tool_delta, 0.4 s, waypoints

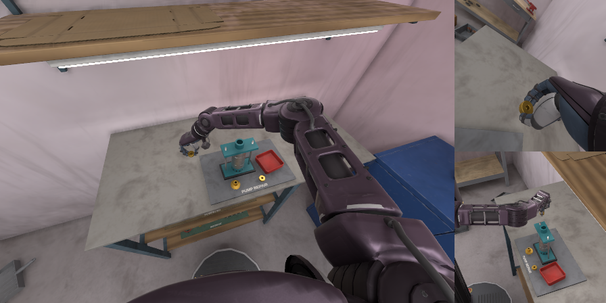R -149 494 383, 1 100 0, -100 1 10, 20, tips 13 23 104, 20 56 105, 5 56 105, -8 35 48, -18 34 44. Base. Head -7 52. Camera 1524, 0 78 62, 100 0 0

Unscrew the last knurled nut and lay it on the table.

R503531580499499513486t500513496i500495498m500493497r500501499l500501499 B500500500 E502500
